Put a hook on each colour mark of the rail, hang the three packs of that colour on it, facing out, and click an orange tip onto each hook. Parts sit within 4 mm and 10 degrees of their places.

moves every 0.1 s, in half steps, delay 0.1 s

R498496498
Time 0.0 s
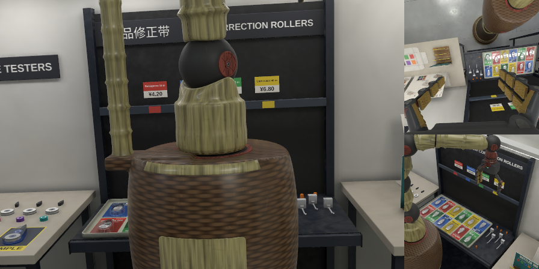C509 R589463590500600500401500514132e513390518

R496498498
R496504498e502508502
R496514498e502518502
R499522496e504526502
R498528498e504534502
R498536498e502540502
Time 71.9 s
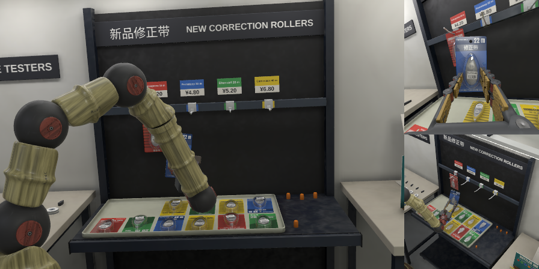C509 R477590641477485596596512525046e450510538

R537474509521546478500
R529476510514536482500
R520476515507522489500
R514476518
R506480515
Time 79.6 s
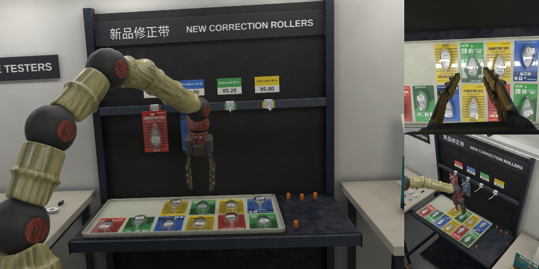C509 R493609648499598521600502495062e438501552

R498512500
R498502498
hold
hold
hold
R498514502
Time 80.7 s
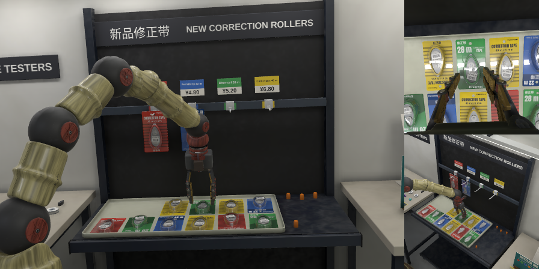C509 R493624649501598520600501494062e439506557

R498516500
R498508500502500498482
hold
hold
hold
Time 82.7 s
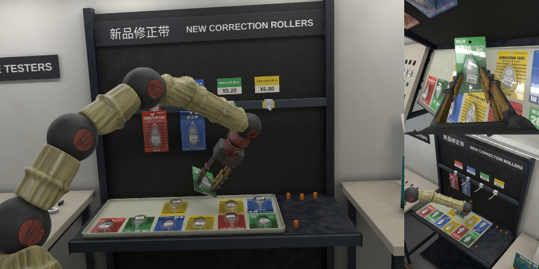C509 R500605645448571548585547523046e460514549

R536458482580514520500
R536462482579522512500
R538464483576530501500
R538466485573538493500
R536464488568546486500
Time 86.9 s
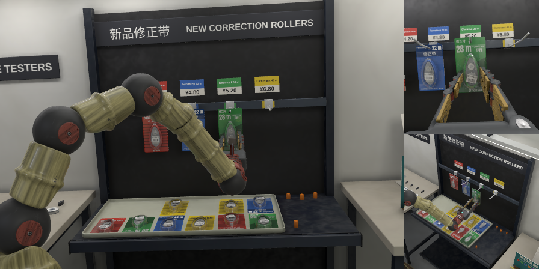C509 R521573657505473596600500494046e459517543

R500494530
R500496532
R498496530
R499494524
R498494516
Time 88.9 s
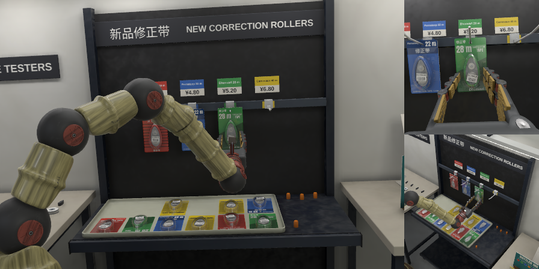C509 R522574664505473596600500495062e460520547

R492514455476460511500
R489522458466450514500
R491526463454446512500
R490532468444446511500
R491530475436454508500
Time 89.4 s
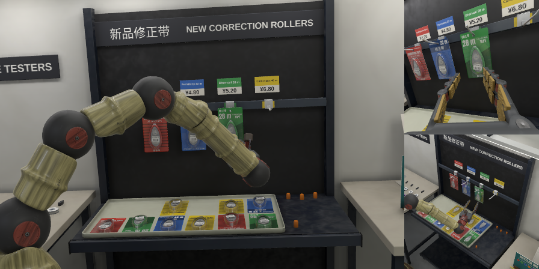C509 R520579653474494596595513527062e468520540

R491534479429462503500
R490534481426472495500
R494536483423482486500
R496536485424492478500
R495538489425502472500
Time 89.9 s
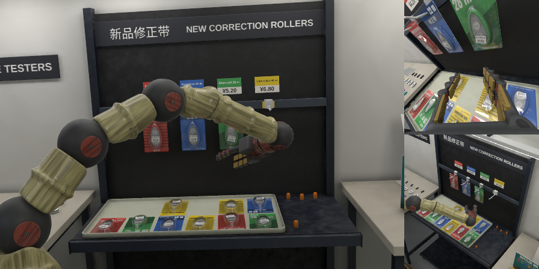C509 R519589648447547571585537539062e472521543

R493540489430512465500
R495542491437518458500
R497542492449522455500
R499542496459524455500
R497542496471522458500
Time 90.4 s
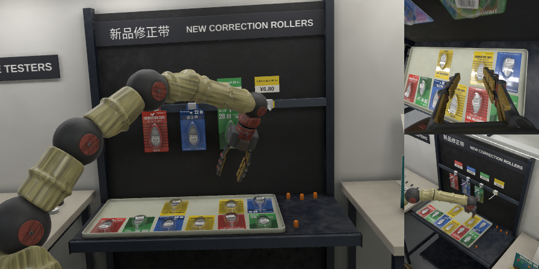C509 R519600646474590534597524510062e460514552

R496538500480518465500
R496534500489510478500
R496532501
R496522500
R496512500
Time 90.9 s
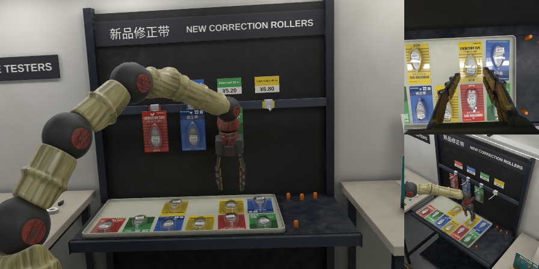C509 R519610645501598521600500495062e451511555

hold
hold
hold
hold
R498516502
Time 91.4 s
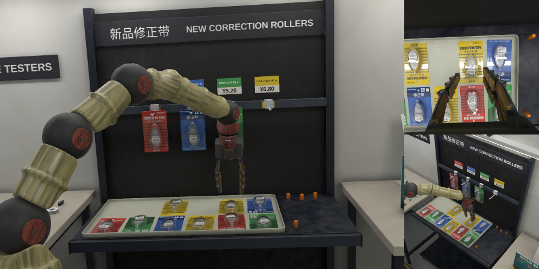C509 R519612646501598521600500495062e452511556

R497534506
R497554508
R499554510500500498500
R497544506
R498530502
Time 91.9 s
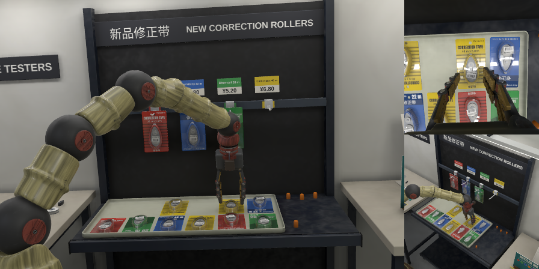C509 R519624648501598520600500495062e453516559

R498516500
R498510500500502500481
hold
hold
hold
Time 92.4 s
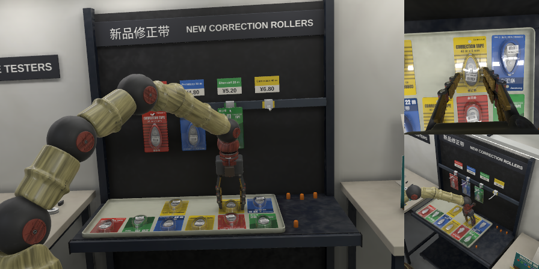C509 R519628648501598520600500494062e454518560

hold
hold
hold
hold
hold
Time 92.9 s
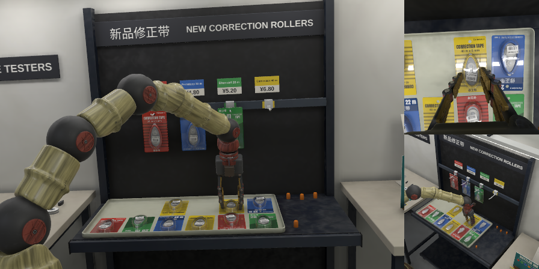C509 R519628648501598520600500494047e454518560

hold
R496496498
R496482498
R498462498501498504500
R504438497510494515500
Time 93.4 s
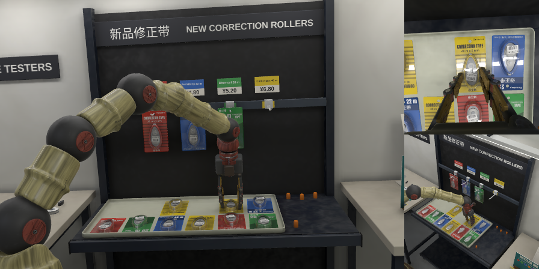C509 R518626648501598520600500494045e454518560

R511426491518488531500
R526424483533484542500
R539428479548482550500
R549434476563484548500
R553442476574488539500
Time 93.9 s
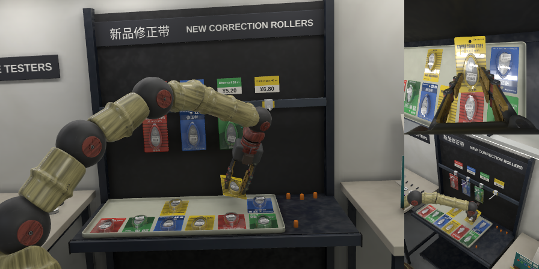C509 R524609645468585543595531510045e465520552

R553448476581496528500
R555452477584506519500
R555456477584516508500
R557458479583524500500
R555458483578534492500
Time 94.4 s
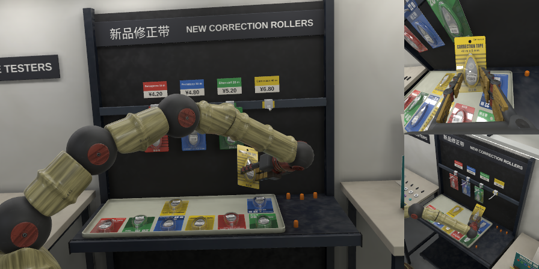C509 R539598640459532585590531532045e481531538

R554460485572542485500
R550460490563546482500
R545464494553546480500
R536464502540542483500
R527468507530534488500
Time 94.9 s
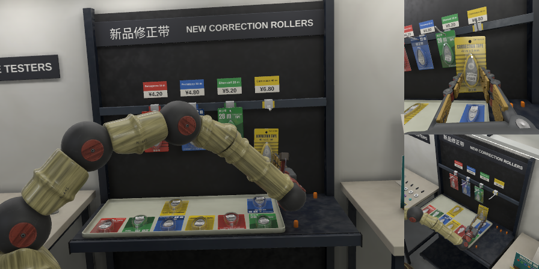C509 R552589638493483598600505508045e482535533

R518468516517522492500
R512472518
R504476515502504498500
R499486508
R498492504
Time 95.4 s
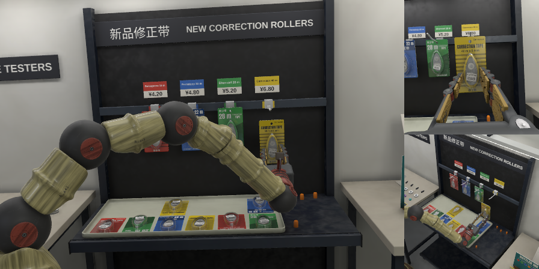C509 R556583642505472596600500494045e480535536

hold
hold
hold
R496480500
R496464501
R498448504500500500500
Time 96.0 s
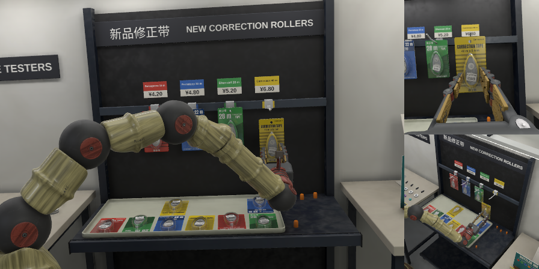C509 R556581643505472596600500494045e479535537

R499448506498500502500
R500454514
R500470520
R500486520
R500494516
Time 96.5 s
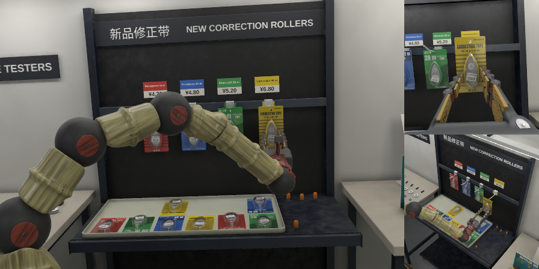C509 R556571646506473596600501494045e477529537

R499494512
R497494512
R497496512500502500500
R499498512
R499500512
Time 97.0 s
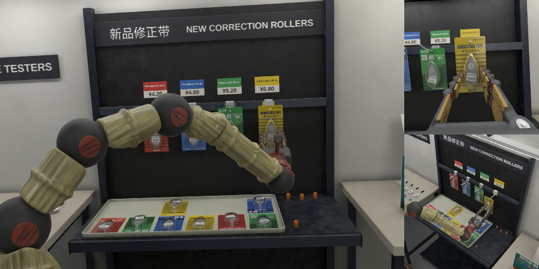C509 R556572650506474596600501494045e476530539

R498500514
R498502516
R498502516
R499502512
R499498508
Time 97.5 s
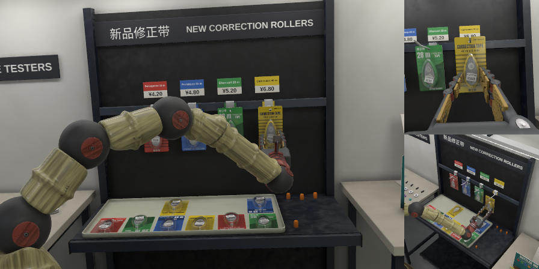C509 R557573654506474596600501494045e477533541

R498496504
hold
hold
hold
R499494510
R499494522
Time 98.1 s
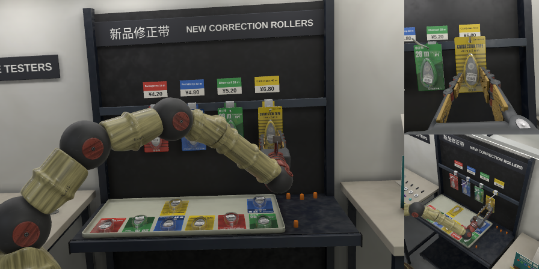C509 R557573656506474596600501494045e477533542

R498494530
R500496530
R501494528
R499494524
R498494516
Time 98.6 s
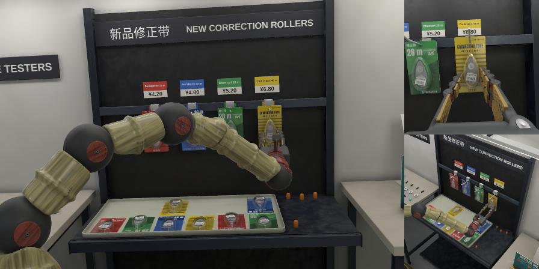C509 R557573664506474596600501494045e477537546

R497492508
R498496502
R498500500500500500516
R498500498
hold
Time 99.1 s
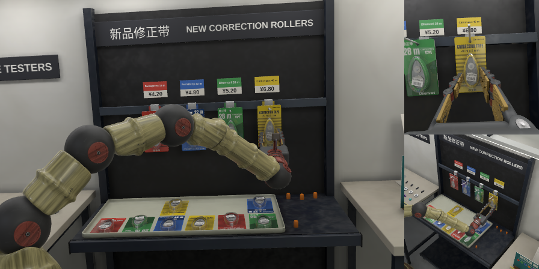C509 R557573666506474596600501494045e477538547

hold
hold
hold
R497496496
R497498479
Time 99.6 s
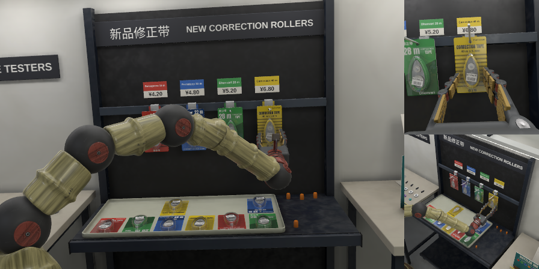C509 R557573665506474596600501494061e477538547

R495502461
R491510444
R487518442
R484526454499496496500
R483526472496494487500
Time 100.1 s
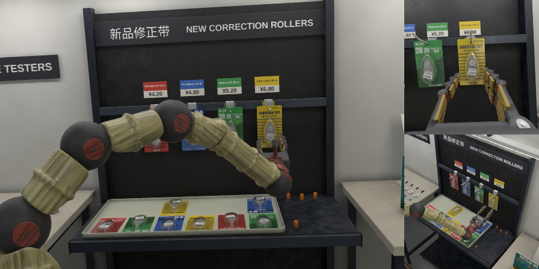C509 R556577654507474596600501493061e477535543

R483526488490488470500
R485522494483484456500
R486520496479478439500
R484518500477472429500
R484520502477470425500
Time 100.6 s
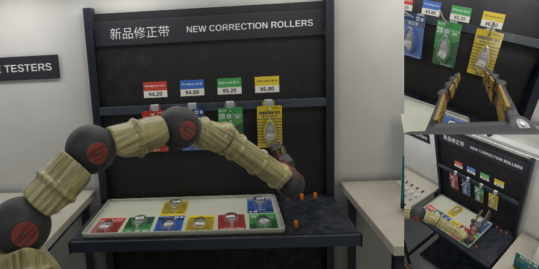C509 R552584652486487598593465509061e481539540

R486520500479468425500
R486520500481468425500
R488518501483466423500
R486518502485464426500
R486518502485462426500
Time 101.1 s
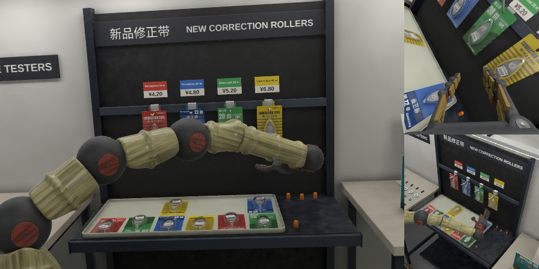C509 R550590653461522589545420540061e487547541

R488518502487462426500
R488516502487460428500
R488518502487458430500
R488520501487456430500
R486522500487454430500
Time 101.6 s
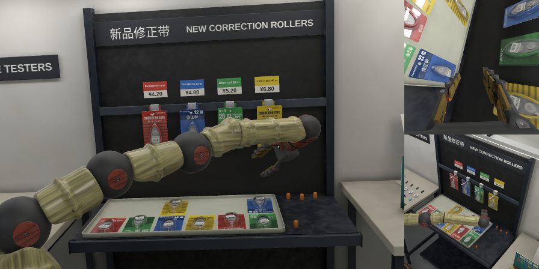C509 R548596654458559569473419552061e488557549

R486522500486454432500e477498539
R484522500484452434500e465458538
R484520498482452435500e453430535
R486524498480452437500e448434532
R488526499479454441500e448438530
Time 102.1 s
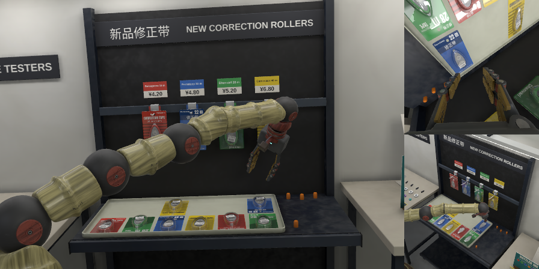C509 R546603656478587545415460535061e481552558

R490524501480460449500
R492524501483468458500
R494524499488478470500
R494522499492486483500
R496516500
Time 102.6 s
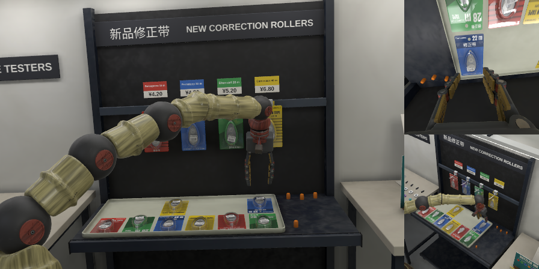C509 R545610657501596528400498510061e469538563

R496510500498498498500
R496502498
hold
R496496498
hold
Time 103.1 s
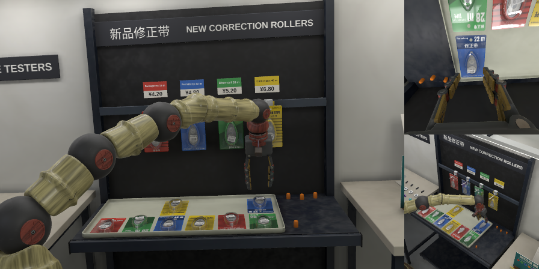C509 R545612657502596527400500508061e468538564

R496500498
R496514501
R495532505
R497550510500502500500
R497556510
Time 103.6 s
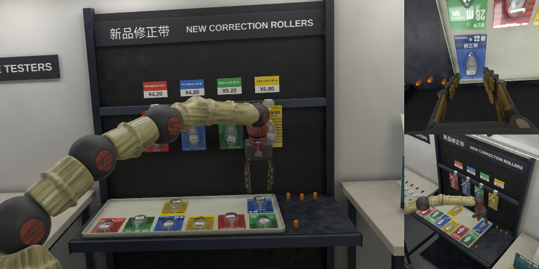C509 R545617658502596527400500508061e469540565

R497546506
R498530502502500500500
R498514500
R496508500502500500482
hold
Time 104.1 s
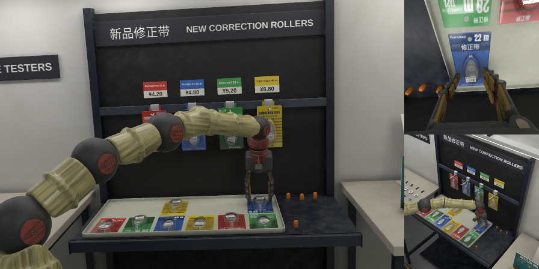C509 R545627660502596528400499509061e470546566

hold
hold
hold
hold
hold
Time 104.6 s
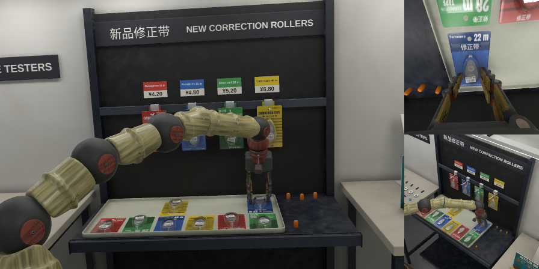C509 R545627660502596528400499509048e470546566

hold
R499496496
R499482496
R497464496502502502500
R490446497506512513500
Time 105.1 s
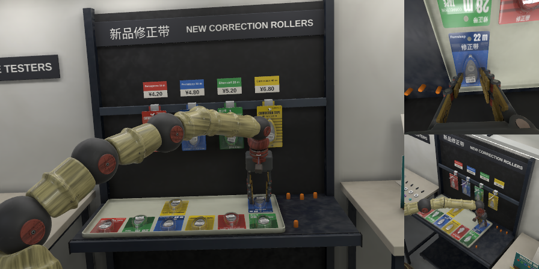C509 R545626660501596528400499509046e470546566

R483438492513524528500
R469438488519534543500
R456438482522542553500
R446442479521548559500
R442446479518550563500
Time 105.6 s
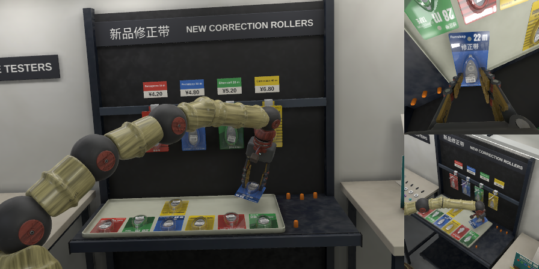C509 R539612658481589543412466533046e472539560

R440454478516552564500
R440458476514552564500
R438462476510550564500
R438462476508550565500
R440466478508550565500
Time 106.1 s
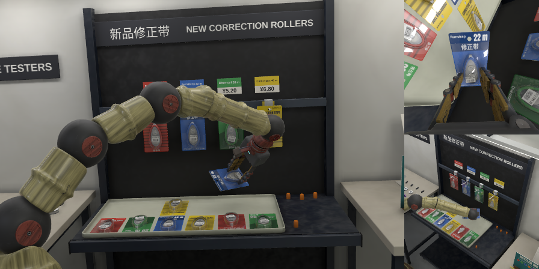C509 R524602652463566565464425556046e470523548

R440466478506550565500
R440466476506548567500
R440466476504548567500
R442470479502546567500
R442468481502546565500
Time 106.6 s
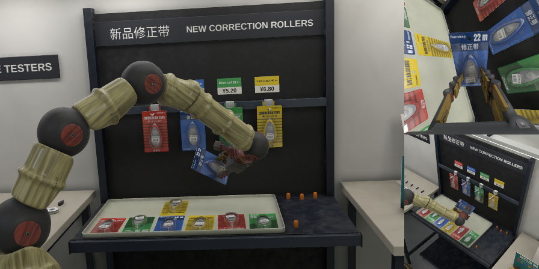C509 R510594647466541585537423552046e461510538

R442468481502546565500
R442466483504546565500
R443466485504544567500
R445466487502544565500
R451466492503540559500
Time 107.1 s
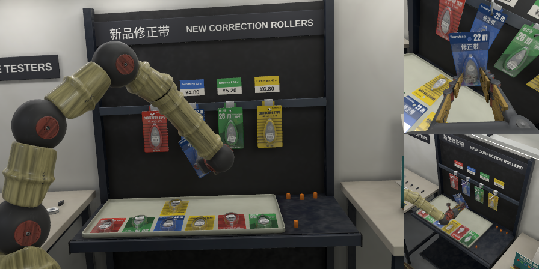C509 R496586643486524596589461523046e447498531

R458466497504536551500
R468472502503530543500
R475474505502522532500
R480472512500512518500
R486472516
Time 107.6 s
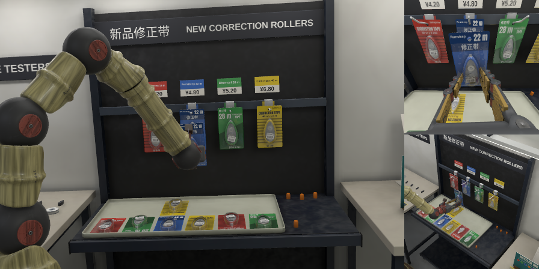C509 R487580643504521598600499496046e432489526

R492476515500502500500
R497488510
R498492504
hold
hold
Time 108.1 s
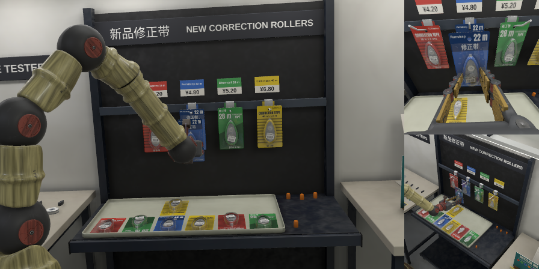C509 R486576646505521598600500495046e429487526

hold
R498480500
R498464502500500502500
R499454510
R500460518500500502500
R499476522
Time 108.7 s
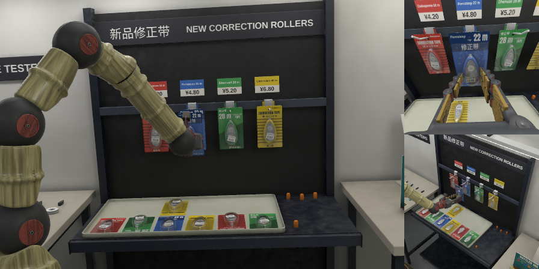C509 R486570647505521598600501495046e427485524

R500490518
R498498514
R499496512
R497496512
R499498512
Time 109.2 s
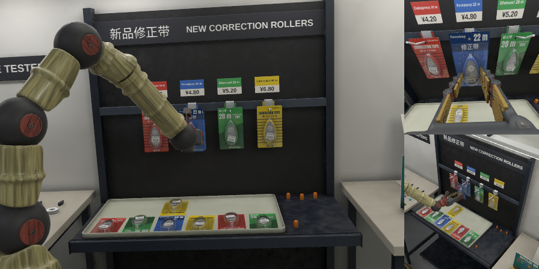C509 R487569652505521598600501495046e428486526

R499500512
R498500514
R498502516
R500502518
R500502514
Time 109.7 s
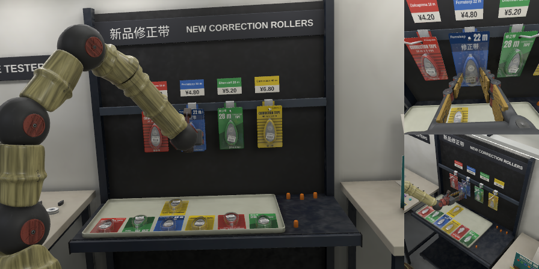C509 R487570656505521598600501495046e429487528

R499500510
hold
hold
hold
R499496510
R500494520
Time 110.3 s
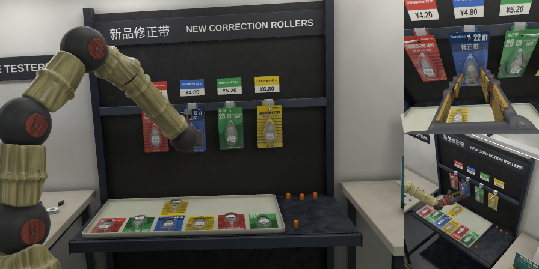C509 R487571658505521598600501495046e429488530

R499496526
R500496520
R498494514
R497494508
R498498502
